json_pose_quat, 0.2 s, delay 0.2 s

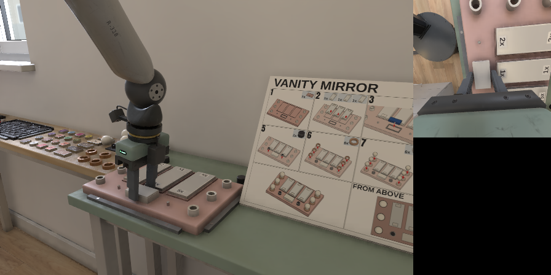R 427 214 761, -11 9 -99, 64 77 0, 42. Base. Camera 489 -390 1061, 12 95 -30, 99 -13 -1
{"arm": {"position": [0.427, 0.214, 0.761], "rotation": [0.066, -0.338, -0.939, -0.024], "gripper": 0.042}, "base": [0.000, 0.000, 0.000]}

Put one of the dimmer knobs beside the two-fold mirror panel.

{"arm": {"position": [0.428, 0.215, 0.779], "rotation": [0.065, -0.350, -0.934, -0.023]}}
